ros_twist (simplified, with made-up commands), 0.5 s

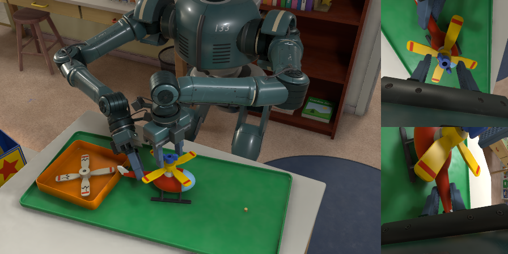R 550 10 59, 46 62 -64, 66 25 71, 22. L 525 87 136, -1 -1 -100, -93 36 1, 52. Base. Camera 1170 477 848, -69 -35 -64, -43 90 -3

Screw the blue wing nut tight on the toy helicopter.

right_twist: {linear: {x: 0.000, y: 0.000, z: 0.000}, angular: {x: 0.00, y: 0.00, z: 0.00}}
right_gripper: {position: 0.018}
left_twist: {linear: {x: 0.000, y: 0.001, z: 0.001}, angular: {x: 0.02, y: 0.02, z: 2.07}}
left_gripper: {position: 0.052}
cmd_vel: {linear: {x: 0.000, y: 0.000}, angular: {z: 0.000}}
